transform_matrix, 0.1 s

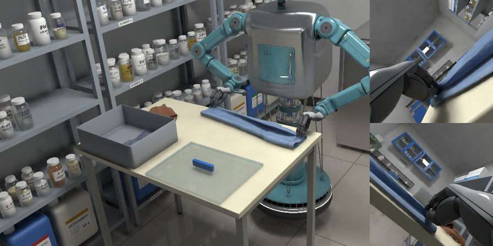R 331 -252 29, 77 -1 -64, 64 -1 77, 0, tips 15 43 122, 24 53 125, 4 52 123. L 412 268 29, 76 -1 -64, -64 1 -76, 0, tips 16 -43 123, 23 -56 126, 4 -53 124. Base. Camera 1941 1020 953, -66 -61 -44, -63 76 -12
right matrix: 0.017 0.642 0.767 0.331 1.000 -0.010 -0.014 -0.252 -0.001 0.767 -0.642 0.029; gripper: 0.000; thumb: 0.015 0.043 0.122; index: 0.024 0.053 0.125; middle: 0.004 0.052 0.123
left matrix: -0.011 -0.645 0.764 0.412 -1.000 0.010 -0.006 0.268 -0.004 -0.764 -0.645 0.029; gripper: 0.000; thumb: 0.016 -0.043 0.123; index: 0.023 -0.056 0.126; middle: 0.004 -0.053 0.124
base: 0.000 0.000 0.000

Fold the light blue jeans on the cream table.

right matrix: 0.017 0.642 0.767 0.327 1.000 -0.009 -0.015 -0.251 -0.002 0.767 -0.642 0.028; thumb: 0.019 0.066 0.111; index: 0.019 0.036 0.117; middle: 0.005 0.046 0.120
left matrix: -0.010 -0.644 0.765 0.408 -1.000 0.010 -0.006 0.269 -0.004 -0.765 -0.644 0.028; thumb: 0.018 -0.066 0.111; index: 0.020 -0.036 0.116; middle: 0.004 -0.046 0.120
